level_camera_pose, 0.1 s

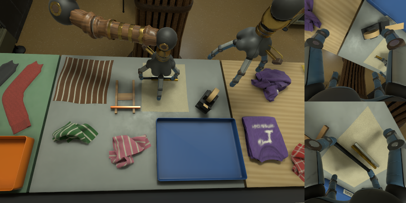R 83 749 439, 0 100 0, 100 0 2, 145, tips 0 -86 179, 115 0 177, 0 78 179, -116 0 177. L 410 581 432, -1 100 0, -25 0 -97, 195, tips 0 110 179, 110 0 179, 0 -110 179, -110 0 179. Base. Camera 800, 6 93 37, 100 -7 0
R521687360500600500600500502145t500500500i500500500m500500500r500500500 L603645358499600500475500403195t500500500i500500500m500500500r500500500 B500500500

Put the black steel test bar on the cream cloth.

R527687363500600501600500501130t500513500m500482499
